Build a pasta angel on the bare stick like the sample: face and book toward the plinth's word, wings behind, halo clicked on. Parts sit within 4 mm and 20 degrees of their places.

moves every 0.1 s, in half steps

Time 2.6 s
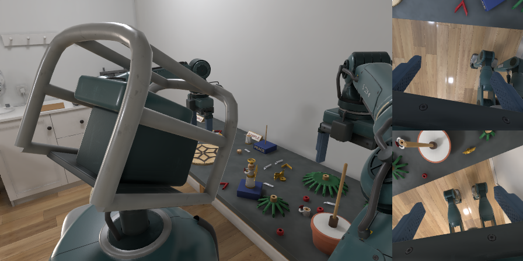C522 R577578365499600500540500409110e551537296 L502586452500600500540500408110e432544429

hold
R500496500 L500496500
R500486500e500486500 L500486500e500486500
R500472500e500470500 L500472500e500470500
R500460500e500458500 L500460500e500458500
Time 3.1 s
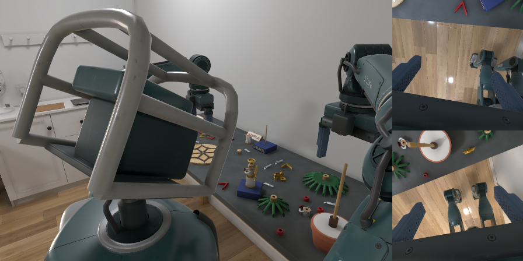C522 R577574365499600500540500409110e551534296 L502582452500600500540500408110e432541429

R500450500e499456501 L500450500e501454499
R500446500e497456503 L500446500e501452499
R500452500e499456501 L500452500e501456499
R500458500e500458500 L500458500e500458500
R500460500e501458499 L500460500e500458500
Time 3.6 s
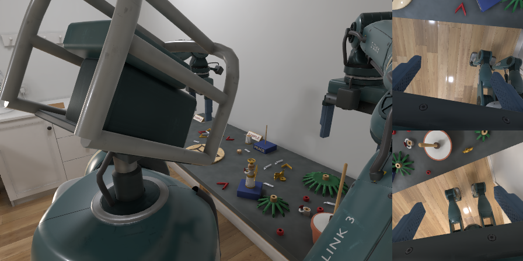C522 R577561365499600500540500409110e551522296 L502569452500600500540500408110e432530429

R500454500e500458500 L500456500e500456500
R500456500e500458500 L500456500e500458500
R500460500e500458500 L500458500e500460500
R500460500e500458500 L500460500e500458500
R500460500e501458499 L500462500e500460500
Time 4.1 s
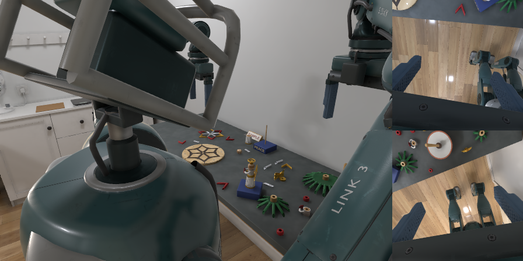C522 R577550365499600500540500409110e551511296 L502558452500600500540500408110e432518429

R500460500e501458499 L500460500e499458501
R500462500e501456499 L500462500e499458501
R500472500e503458497 L500470500e497462503
R500484500e503474497 L500484500e497478503
hold
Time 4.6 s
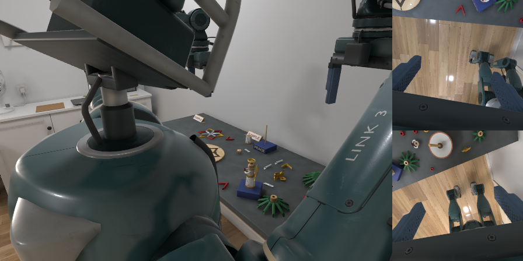C522 R577542365499600500540500409110e551501296 L502551452500600500540500408110e432509429

hold
hold
hold
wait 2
B501502501
B502505502
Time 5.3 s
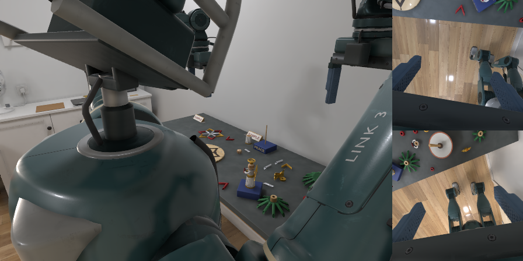C522 R577542366499600500541500409110e551501296 L502551452500600500540500408110e432509429

B503507502
B504509502
B504511503
B505514505
B506516506
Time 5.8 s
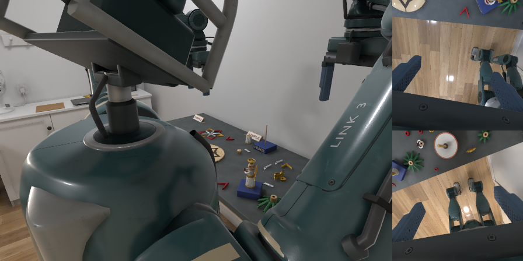C522 R576542372499600500542500409110e551501303 L500551458500600500541500409110e430509434

B508518506
B508520506
B509522507
B509524508
B510526508
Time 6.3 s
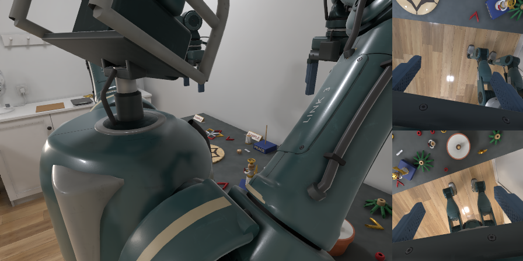C522 R574542387499600500544500410110e551501316 L496551470500600500543500410110e427509445

B511528508
B512529509
B512531510
B513532511
B513534511
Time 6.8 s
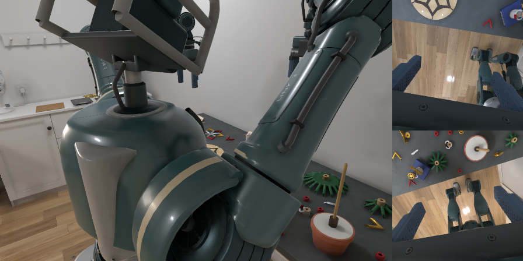C522 R571542407499600500547500412110e550501336 L490551488500600500546500411110e421509460

B514535511
B514537512
B515538512
B515539512
B516540513
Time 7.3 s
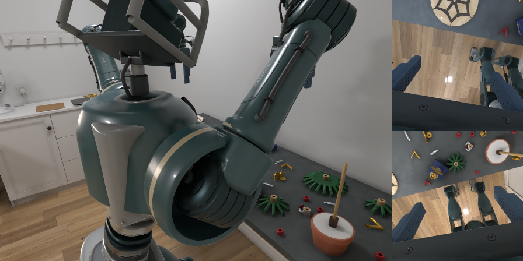C522 R566542432499600500551500414110e548501360 L481551510500600500550500413110e414509479

B516540513
B516541513
B516541513
B516542514
B516543514
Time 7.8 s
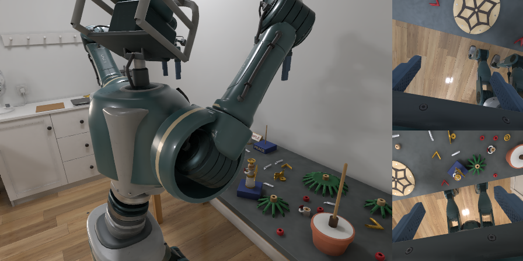C522 R559542460499600500555500416110e545501387 L471551533500600500554500416110e405509499

B516542513
B517542513
B517542513
B516542514
B516541514
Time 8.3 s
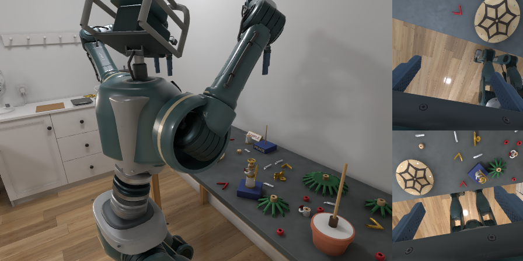C522 R550542488499600500559500419110e540501414 L459551557500600500558500419110e395509519

B516541513
B516540512
B515539512
B515538513
B515538513
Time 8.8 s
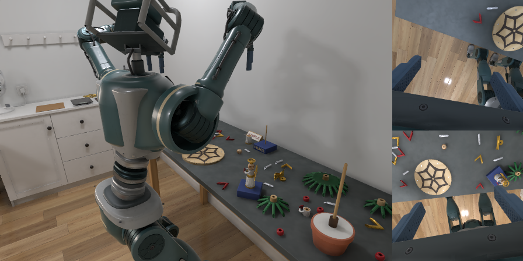C522 R541542514499600500563500422110e534501440 L446551578500600500562500422110e384509538

B515537512
B514536511
B513534511
B513533510
B512531510
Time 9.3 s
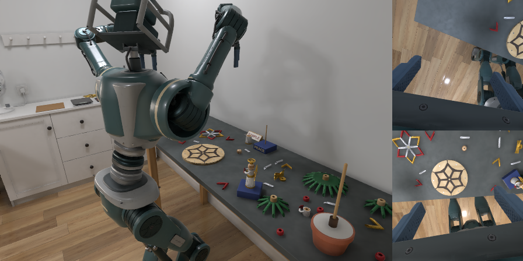C522 R531542537499600500566500425110e527501463 L434551597500600500565500424110e374509554

B512530509
B511527509
B510526508
B509524508
B509523507
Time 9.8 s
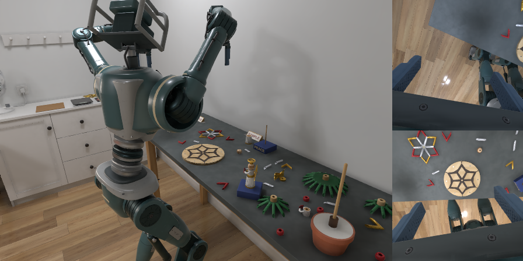C522 R524542554499600500568500427110e522501480 L424551611500600500568500426110e365509567

B508520507
B507518506
B507516505
B506514504
B505511504
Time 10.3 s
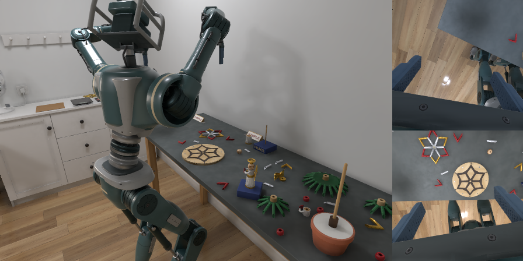C522 R518542565500600500570500428110e518501491 L418551620500600500569500428110e360509574

B504510503
B503507502
B502505501
hold
hold
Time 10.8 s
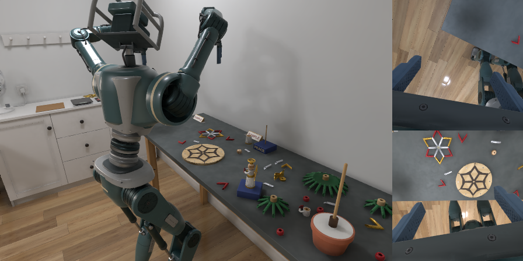C522 R516542569499600500570500429110e517501495 L415551624500600500570500428110e358509577

hold
R510510499500510500460
R521526499500524500460
R541548496500546500460
R555566494500564500460
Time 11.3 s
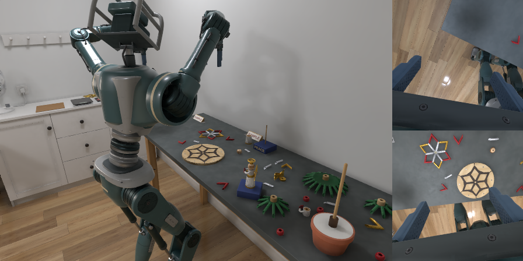C522 R521548569500600500556500417091e519502494 L416551624500600500570500428110e358509577

R565578493500574500460
R568586493500578500460e547532491
R567586494501576499500e554542492
R567588494501576499500e555548494
R567588494501574499500e550550497
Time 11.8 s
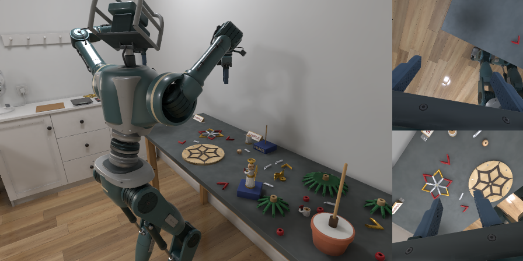C522 R538570567500600500492500400046e531511492 L416551624500600500570500428110e358509577

R564590494500574500500e545554498
R561592494500570500500e541556499
R559592495501568499500e535554502
R557594495501566499500e532560502
R554594495500562500500e527562505
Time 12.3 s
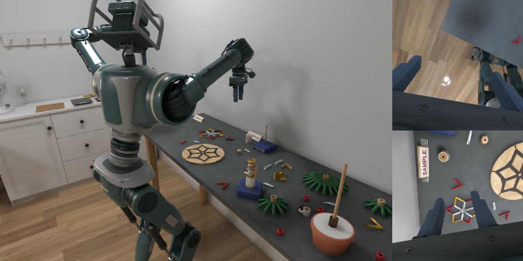C522 R554594566500600500434500425042e542526493 L416551624500600500570500428110e358509577

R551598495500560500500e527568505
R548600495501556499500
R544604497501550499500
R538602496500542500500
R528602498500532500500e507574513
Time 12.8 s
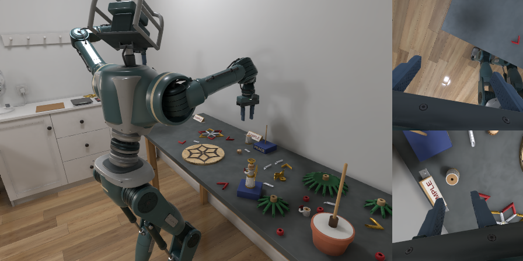C522 R566621565500600500407500464042e546543496 L416551624500600500570500428110e358509577

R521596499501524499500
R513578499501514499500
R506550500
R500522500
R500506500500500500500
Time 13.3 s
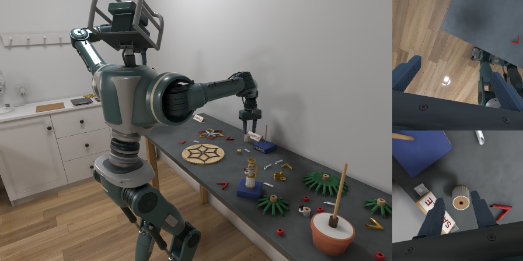C522 R569638565500600500403500475042e546555498 L416551624500600500570500428110e358509577

hold
hold
R504490496500494500500
R512478486500488500500
R523456472500480500500
